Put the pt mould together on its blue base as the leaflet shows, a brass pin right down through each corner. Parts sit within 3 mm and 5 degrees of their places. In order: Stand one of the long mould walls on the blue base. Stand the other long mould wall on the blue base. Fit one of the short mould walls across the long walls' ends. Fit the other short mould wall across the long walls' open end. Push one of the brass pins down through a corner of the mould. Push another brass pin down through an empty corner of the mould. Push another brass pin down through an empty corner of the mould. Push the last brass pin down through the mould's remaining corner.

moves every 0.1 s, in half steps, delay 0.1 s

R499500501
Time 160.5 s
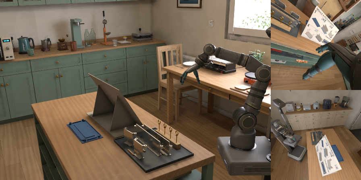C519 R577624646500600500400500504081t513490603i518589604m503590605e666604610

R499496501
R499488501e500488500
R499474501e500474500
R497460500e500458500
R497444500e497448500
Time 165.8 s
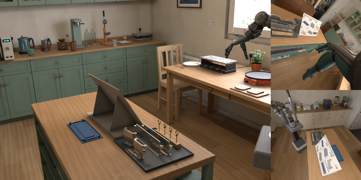C519 R627580604500600500413500550081t513490603i518589604m503590605e690560533

B497540479
B497543477
B497546475
B496549474
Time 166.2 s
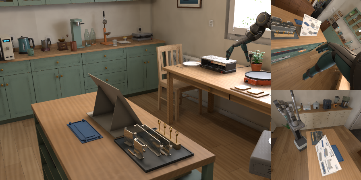C519 R624580593500600500417500555081t513490603i518589604m503590605e683560518

B496552472
B496555471
B497557469
B497560468
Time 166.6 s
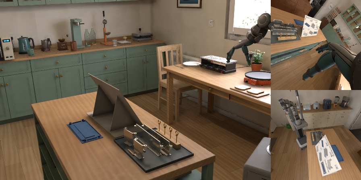C519 R620580577500600500421500562081t513490603i518589604m503590605e673560499

B496562467
B496565466
B496567464
B496569463
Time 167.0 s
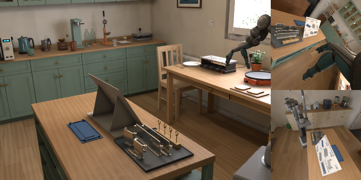C519 R613580560500600500428500569081t513490603i518589604m503590605e658560477

B496570462
B496572462
B495574461
B495576460
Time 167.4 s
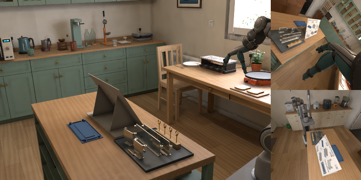C519 R602580541500600500436500577081t513490603i518589604m503590605e639560454

B496577459
B496578458
B496579458
B496580458
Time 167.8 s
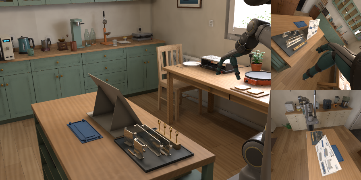C519 R589580522500600500445500584081t513490603i518589604m503590605e615560432

B496580457
B495580457
B495581457
B496581457
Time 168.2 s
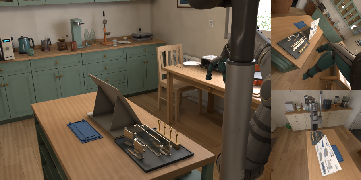C519 R573580504500600500456500590081t513490603i518589604m503590605e588560411

B496581456
B496581457
B495581457
B496580457
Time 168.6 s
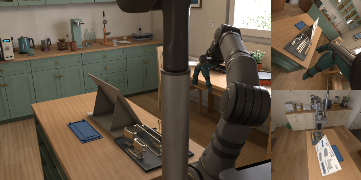C519 R555580488500600500467500594081t513490603i518589604m503590605e558560394

B496579458
B496578459
B495578459
B495577459
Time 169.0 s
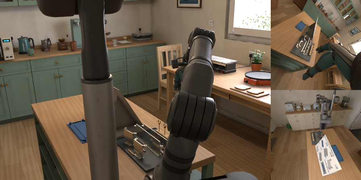C519 R535580475500600500479500598081t513490603i518589604m503590605e527560381

B496575460
B496573461
B496572461
B496570462
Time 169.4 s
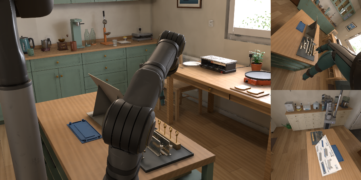C519 R516580465500600500490500600081t513490603i518589604m503590605e496560372

B496568464
B496566465
B496564466
B496561467
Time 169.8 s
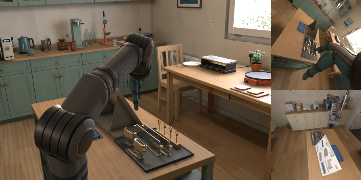C519 R497580457500600500501500600081t513490603i518589604m503590605e468560367

B496559469
B496556470
B497554471
B497551473
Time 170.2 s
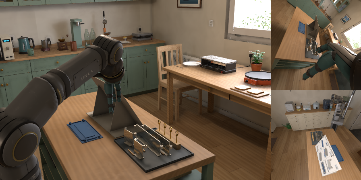C519 R480580452500600500510500600081t513490603i518589604m503590605e442560365

B497548474
B496545476
B497542478
B497539480
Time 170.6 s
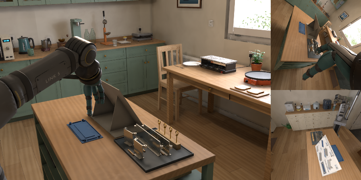C519 R466580449500600500517500599081t513490603i518589604m503590605e422560365

B498535481
B497532482
B498529484
B498525487
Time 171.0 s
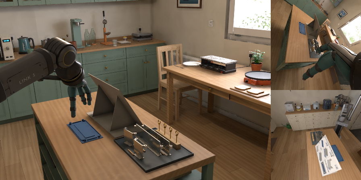C519 R456580448500600500522500598081t513490603i518589604m503590605e406560367

B498521489
B498518491
B499515492
B499511494
